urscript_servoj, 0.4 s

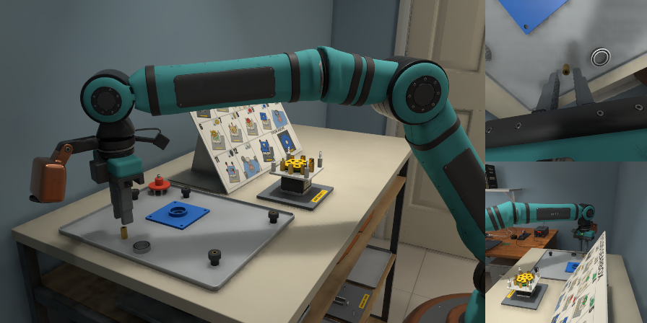R joints -51 31 63 0 86 -29, 630 696 54, 0 -1 -100, -99 17 0, 22. Base. Camera -6 1088 399, 62 -72 -32, -76 -65 0
servoj([-0.8872, 0.5431, 1.0956, -0.0079, 1.5034, -0.5131])
rq_move(203)
set_base([0.000, 0.000, 0.0000])

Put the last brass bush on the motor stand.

servoj([-0.8859, 0.5451, 1.1017, -0.0009, 1.4883, -0.5146])
set_base([0.000, 0.000, 0.0001])
